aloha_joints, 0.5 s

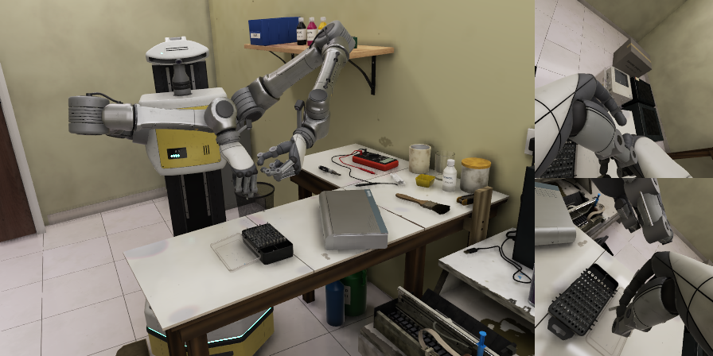R joints 103 28 -81 110 74 -77 85, 553 137 165, -13 -8 -99, 92 37 -15, 0, tips 19 44 122, 20 60 124, 7 48 70, -11 45 62. L joints 133 78 -142 111 -139 -16 -10, 601 181 257, 4 -97 -23, -92 -13 37, 5, tips 17 -35 123, 18 -66 124, 7 -47 80, -11 -44 71. Torso joints 524. Base. Camera 1689 16 649, -92 15 -36, 19 98 -6
[2.326, 1.362, -2.472, 1.944, -2.419, -0.272, -0.170, 0.05, 0.017, -0.035, 0.123, 0.018, -0.066, 0.124, 0.007, -0.047, 0.080, -0.011, -0.044, 0.071, 1.805, 0.490, -1.416, 1.920, 1.291, -1.340, 1.481, 0.00, 0.019, 0.044, 0.122, 0.020, 0.060, 0.124, 0.007, 0.048, 0.070, -0.011, 0.045, 0.062, 0.524, 0.000, 0.000, 0.000]

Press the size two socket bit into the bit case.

[2.307, 1.455, -2.530, 1.886, -2.611, -0.384, -0.077, 0.05, 0.017, -0.035, 0.123, 0.019, -0.066, 0.124, 0.007, -0.048, 0.081, -0.011, -0.043, 0.071, 1.799, 0.178, -1.592, 1.411, 1.347, -1.413, 1.195, 0.00, 0.019, 0.049, 0.121, 0.020, 0.056, 0.122, 0.007, 0.048, 0.069, -0.011, 0.045, 0.062, 0.523, 0.000, 0.000, 0.000]
